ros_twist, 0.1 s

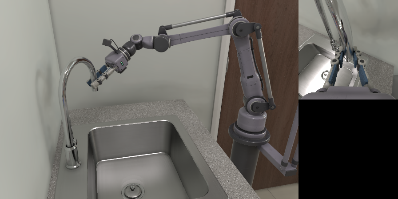R 633 -84 409, 77 40 -50, 46 -89 -1, 22. Camera 614 827 765, -19 -88 -43, -98 21 0

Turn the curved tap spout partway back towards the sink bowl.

twist: {linear: {x: -0.062, y: 0.043, z: 0.000}, angular: {x: 0.00, y: 0.00, z: -0.35}}
gripper: {position: 0.000}
